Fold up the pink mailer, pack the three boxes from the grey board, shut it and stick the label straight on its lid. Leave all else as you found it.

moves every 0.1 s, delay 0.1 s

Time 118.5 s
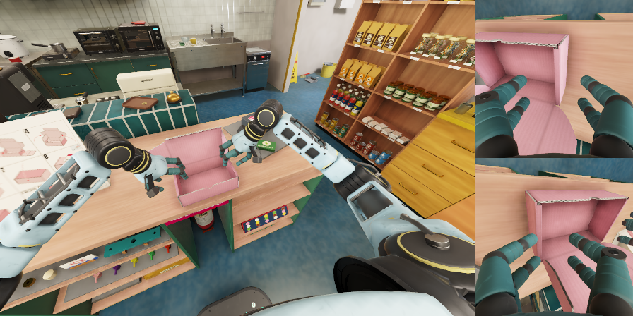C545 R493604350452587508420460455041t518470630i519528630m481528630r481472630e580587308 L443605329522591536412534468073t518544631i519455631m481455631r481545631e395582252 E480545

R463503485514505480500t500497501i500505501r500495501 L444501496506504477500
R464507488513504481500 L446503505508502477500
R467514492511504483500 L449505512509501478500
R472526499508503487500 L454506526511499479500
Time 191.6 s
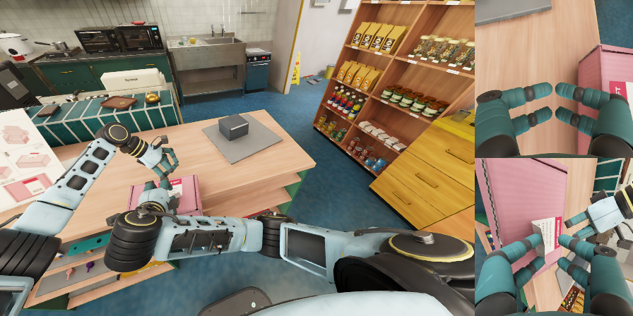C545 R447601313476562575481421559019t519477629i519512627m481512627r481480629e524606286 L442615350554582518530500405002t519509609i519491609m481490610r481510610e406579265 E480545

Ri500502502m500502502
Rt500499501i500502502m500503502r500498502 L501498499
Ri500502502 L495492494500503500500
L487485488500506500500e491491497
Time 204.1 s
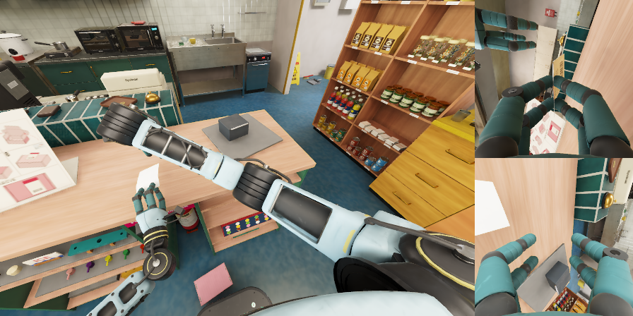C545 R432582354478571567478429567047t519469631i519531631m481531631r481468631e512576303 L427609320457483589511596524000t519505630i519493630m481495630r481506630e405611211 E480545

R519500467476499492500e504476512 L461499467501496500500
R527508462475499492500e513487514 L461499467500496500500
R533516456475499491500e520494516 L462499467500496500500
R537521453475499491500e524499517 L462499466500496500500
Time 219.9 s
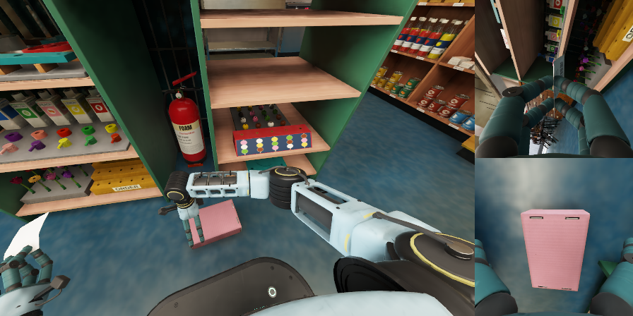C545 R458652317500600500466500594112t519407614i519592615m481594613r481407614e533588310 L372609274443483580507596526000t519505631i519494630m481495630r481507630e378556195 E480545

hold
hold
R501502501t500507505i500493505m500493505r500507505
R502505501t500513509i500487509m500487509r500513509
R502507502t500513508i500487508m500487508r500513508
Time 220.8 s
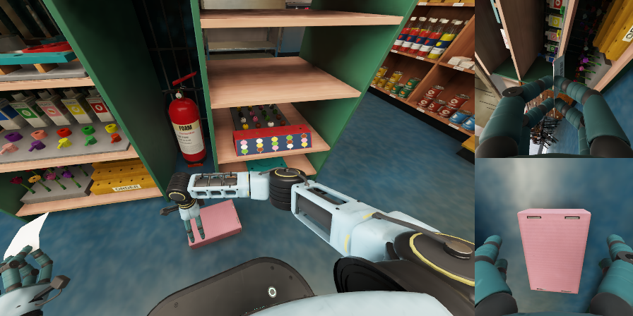C545 R458655318500600500466500594112t519426626i519576626m481576625r481425626e533588310 L372609274443483580507596526000t519505631i519494630m481495630r481507630e378556195 E480545

R503507501t500512504i500486504m500488505r500512504
R503507502t500512501i500489502m500487502r500511502
R503507502t500505500m500489501r500507501
R502507502t500504500i500495500m500495500r500506500
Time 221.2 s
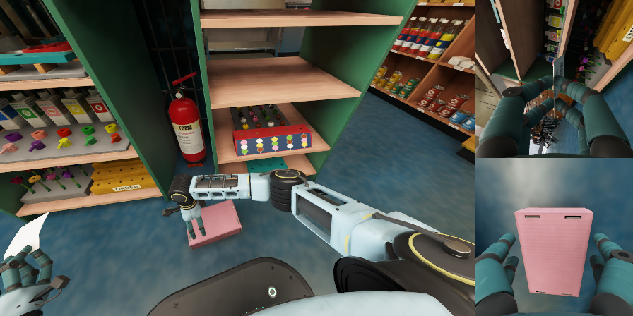C545 R459657318500600500466500594103t519441631i519560631m481561631r481439631e534589309 L372609274443483580507596526000t519505631i519494630m481495630r481507630e378556195 E480545

R502507501t500504500i500496500m500496500r500505500
R502507501t500506501i500492502m500492502r500508502
R502508501t500502500i500498500m500498500r500502500
R503508501t500507501i500489501m500489501r500511501
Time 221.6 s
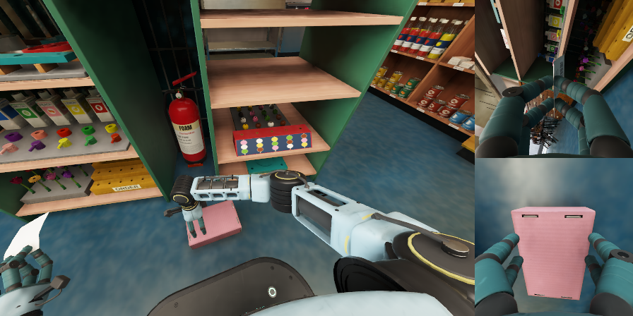C545 R460659319500600500466500594091t519446632i519554632m481554632r481446632e534590309 L372609274443483580507596526000t519505631i519494630m481495630r481507630e378556195 E480545

R503507501t500499499i500502499m500502499r500498499
R502505501m500503499r500497499
hold
hold
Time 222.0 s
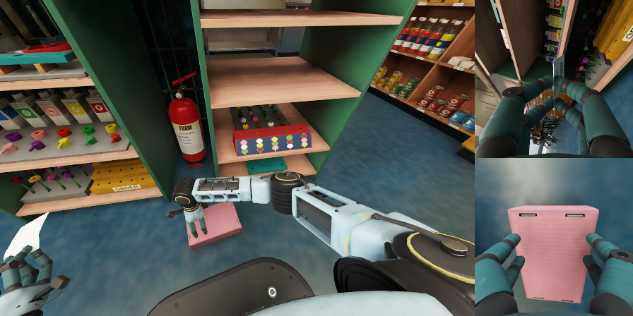C545 R460662319500600500466500594091t519446631i519553632m481553632r481447631e534591309 L372609274443483580507596526000t519505631i519494630m481495630r481507630e378556195 E480545

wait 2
R500500500
R500503500
R500505501
R500506501
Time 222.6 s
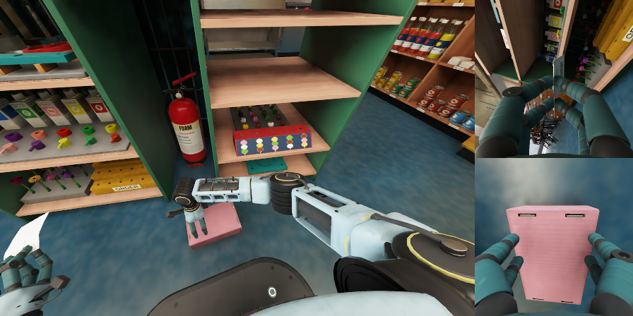C545 R460662319500600500466500594093t519445631i519555631m481555631r481445631e534591308 L372609274443483580507596526000t519505631i519494630m481495630r481507630e378556195 E480545

R500506500
R500507500
R500507500
R500507500
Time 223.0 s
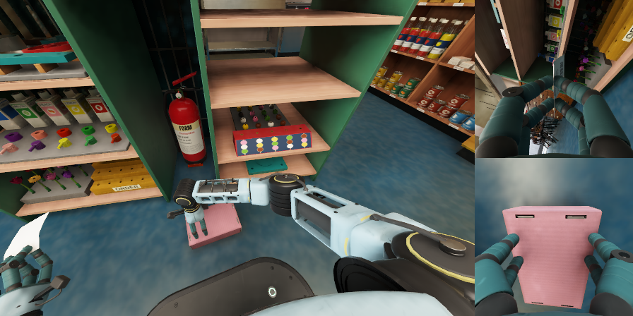C545 R460665319500600500466500594093t519445631i519555631m481555631r481445631e534592308 L372609274443483580507596526000t519505631i519494630m481495630r481507630e378556195 E480545

R501507500
R501508500i500499500
R501508501m500499500
R500507501
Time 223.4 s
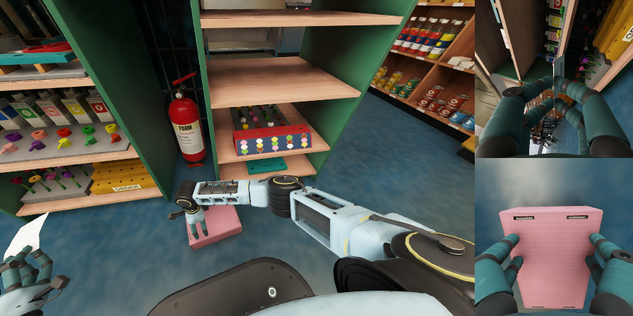C545 R460667319500600500466500594094t519445631i519556631m481556631r481445631e533593307 L372609274443483580507596526000t519505631i519494630m481495630r481507630e378556195 E480545

R500506500
R500499499
Rt500501501r500501501
Ri500498501m500498501
hold
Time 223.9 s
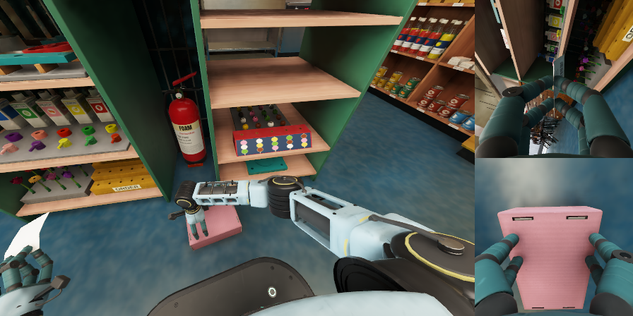C545 R460667319500600500466500594094t519445631i519556631m481555631r481445631e533593307 L372609274443483580507596526000t519505631i519494630m481495630r481507630e378556195 E480545

R500500500r500501500
hold
R500499500t500490500i500509500m500510500r500490500
R500496499t499476493i500524492m500525492r500474492
R499495498501499501500t499464481i500538480m500539480r500461480
R497496497t500474484i500529483m500529483r500472483
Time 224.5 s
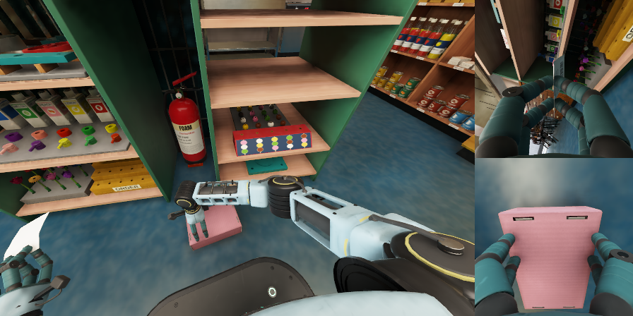C545 R460667319500600500466500594112t519434630i519564631m481564631r481435631e533593307 L372609274443483580507596526000t519505631i519494630m481495630r481507630e378556195 E480545

R495498497t500489493i500513492m500512492r500488492
R494501496500500500500t501500500i500502499m500500499r500500499
R494505496i500499500
R495510497i500499501r500502501
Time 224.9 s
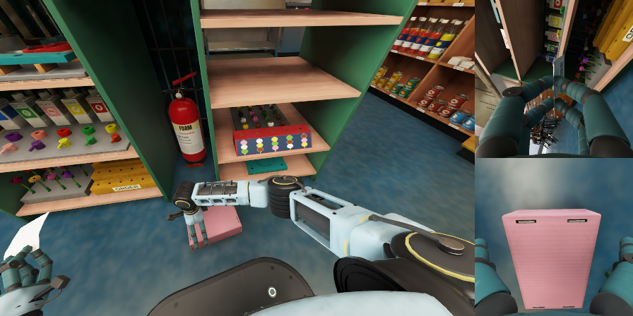C545 R459666318500600501465499594112t518411617i519589617m481589617r481411617e532593307 L372609274443483580507596526000t519505631i519494630m481495630r481507630e378556195 E480545

R496515498
R496518498
R497517498m500502499
R498512499
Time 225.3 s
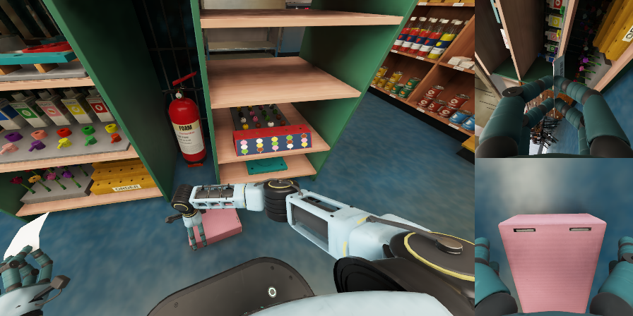C545 R457671317500600500466500594112t519413618i519588618m481586619r481414619e529594304 L372609274443483580507596526000t519505631i519494630m481495630r481507630e378556195 E480545

hold
hold
Rt500506503i500496502m500495503r500506503
hold
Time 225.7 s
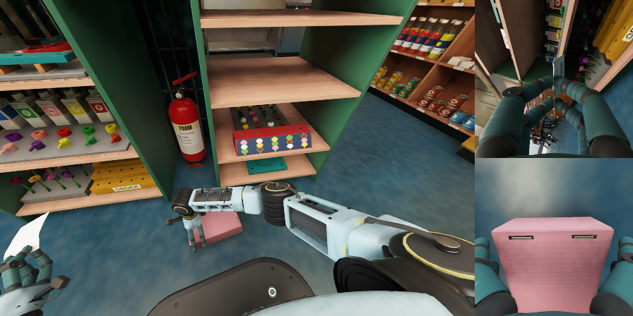C545 R457674317500600500466500594112t519413618i519588618m481588618r481414619e528595303 L372609274443483580507596526000t519505631i519494630m481495630r481507630e378556195 E480545

Rt500505503i500496502m500495503r500505503
Rt500506504i500495502m500495502r500506504
Rt500506504i500495503m500496502r500505504
Ri500495503m500495503r500505503
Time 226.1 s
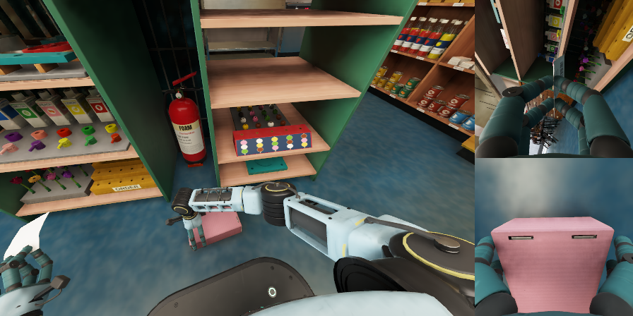C545 R457674317500600500466500594112t519420622i519583621m481582621r481420622e528595303 L372609274443483580507596526000t519505631i519494630m481495630r481507630e378556195 E480545

Rt500498499i500495504m500495504r500505504
Ri500500501m500499501r500501500
Rt500505503i500492504m500493504r500509504
Rt500513506i500482507m500483507r500519507
Rt500519507i500472509m500473509r500529509
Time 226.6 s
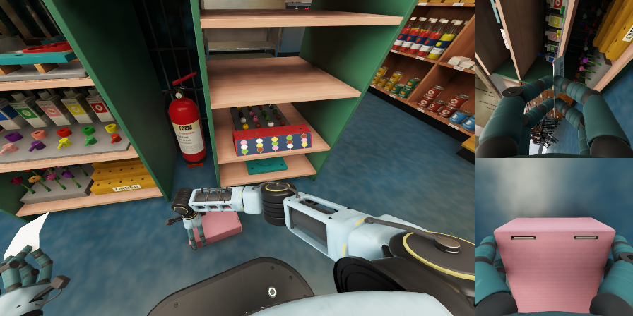C545 R457673317500600500466499594112t519422624i519579623m481579623r481423624e528595303 L372609274443483580507596526000t519505631i519494630m481495630r481507630e378556195 E480545

hold
Ri500474509r500528509
hold
Rm500475509
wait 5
R503494501498500504500
R506488502497500508500
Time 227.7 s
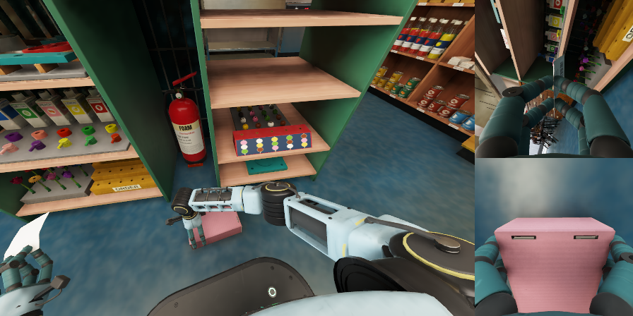C545 R457673317500600500466499594112t519426625i519577624m481577624r481425625e528595303 L372609274443483580507596526000t519505631i519494630m481495630r481507630e378556195 E480545

R509481503496500512500
R510479503495500513500
R511478503495500514500
R512479504495500514500
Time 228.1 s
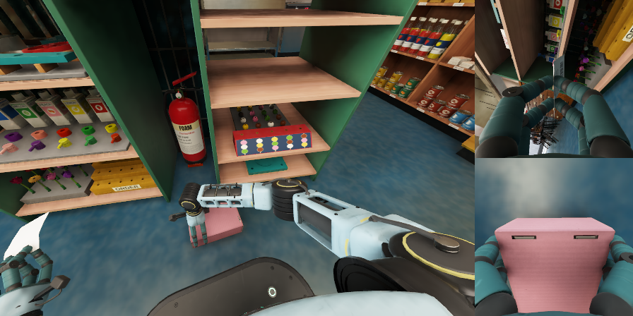C545 R459668318488599496466499594112t519426625i519577624m481577624r481425625e541595307 L372609274443483580507596526000t519505631i519494630m481495630r481507630e378556195 E480545

R512479504495500514500
R512481504495500513500e534497506
R509486503
R505492502498500505500
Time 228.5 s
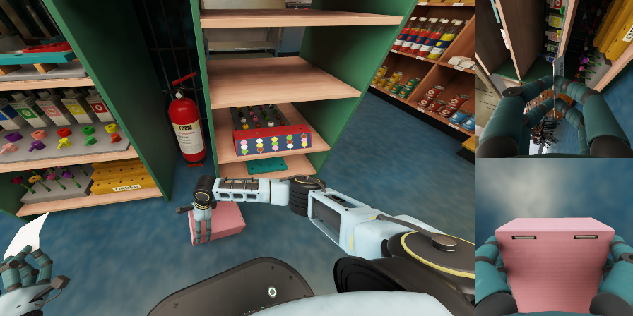C545 R462662319475596492466499594112t519426625i519577624m481577624r481425625e550596309 L372609274443483580507596526000t519505631i519494630m481495630r481507630e378556195 E480545

hold
hold
hold
R508491503497500507500
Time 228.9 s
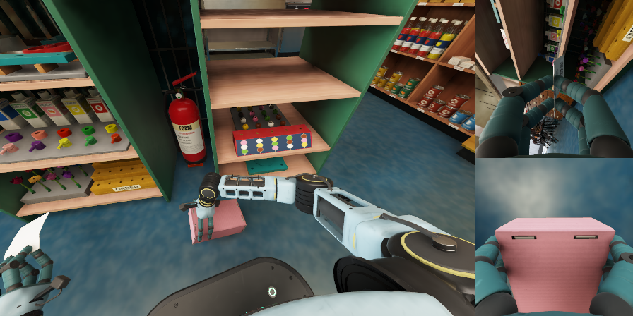C545 R463660320471595490466499594112t519426625i519577624m481577624r481425625e553595310 L372609274443483580507596526000t519505631i519494630m481495630r481507630e378556195 E480545

R516484505495500514500
R523478507493500518500
R525477509492499520500
R527477510492499521500t500514505i500473509m500474509
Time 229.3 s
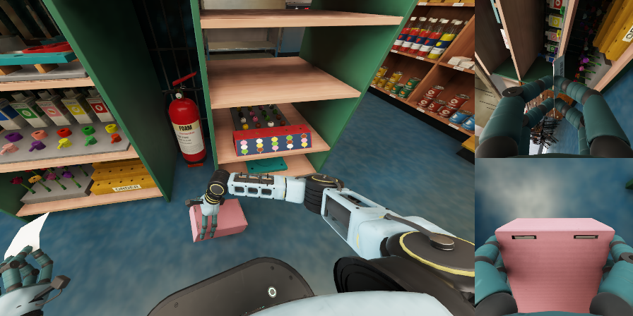C545 R467657321461591487466499594112t519426625i519577624m481577624r481425625e561595309 L372609274443483580507596526000t519505631i519494630m481495630r481507630e378556195 E480545

R529478510492500521500
R530480510492500521500
R531482511492500521500
R532484512492500521500
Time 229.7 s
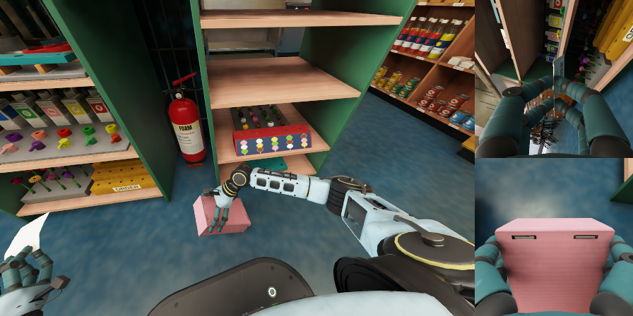C545 R475649324442579479465499594112t519426625i519577624m481577624r481425625e576594306 L372609274443483580507596526000t519505631i519494630m481495630r481507630e378556195 E480545

R533486512492500521500
R533489512492500521500
R534491512492500522500
R534494512492500522500
